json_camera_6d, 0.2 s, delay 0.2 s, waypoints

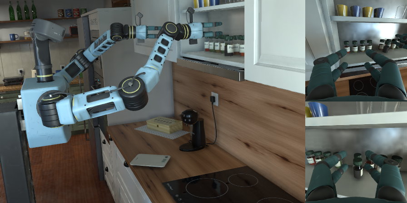R 254 -300 1405, 88 -17 44, 46 17 -87, 41, tips 19 -29 131, 19 29 131, -19 29 131, -19 -29 131. L 52 -331 1627, 100 -2 10, 10 21 -97, 42, tips 19 29 131, 19 -29 131, -19 -29 131, -19 29 131. Camera 1687, -6 -97 -22
{"right": {"position": [0.254, -0.300, 1.405], "rotation": [-0.075, -0.970, -0.233, 0.462, 0.173, -0.870], "gripper": 0.041, "thumb": [0.019, -0.029, 0.131], "index": [0.019, 0.029, 0.131], "middle": [-0.019, 0.029, 0.131], "ring": [-0.019, -0.029, 0.131]}, "left": {"position": [0.052, -0.331, 1.627], "rotation": [0.005, -0.977, -0.214, 0.098, 0.213, -0.972], "gripper": 0.042, "thumb": [0.019, 0.029, 0.131], "index": [0.019, -0.029, 0.131], "middle": [-0.019, -0.029, 0.131], "ring": [-0.019, 0.029, 0.131]}}

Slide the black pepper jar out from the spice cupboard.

{"right": {"position": [0.264, -0.297, 1.411], "rotation": [-0.077, -0.971, -0.228, 0.468, 0.167, -0.868], "gripper": 0.041, "thumb": [0.019, -0.029, 0.131], "index": [0.019, 0.029, 0.131], "middle": [-0.019, 0.029, 0.131], "ring": [-0.019, -0.029, 0.131]}, "left": {"position": [0.052, -0.331, 1.627], "rotation": [0.005, -0.977, -0.215, 0.098, 0.214, -0.972], "gripper": 0.042, "thumb": [0.019, 0.029, 0.131], "index": [0.019, -0.029, 0.131], "middle": [-0.019, -0.029, 0.131], "ring": [-0.019, 0.029, 0.131]}}
